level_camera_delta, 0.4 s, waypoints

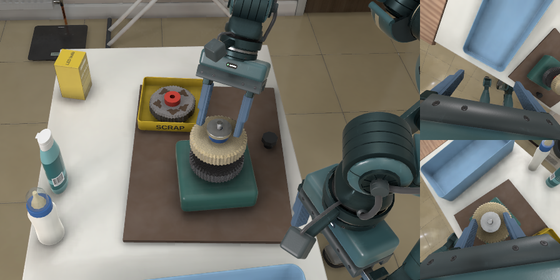R 46 624 562, -19 85 -49, -93 0 36, 57. L 169 551 277, 0 100 0, -42 0 91, 110. Base. Camera 804, 3 76 64, 100 -5 0

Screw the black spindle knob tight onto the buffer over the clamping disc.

R504481503501499500494 L500500500 B500500500
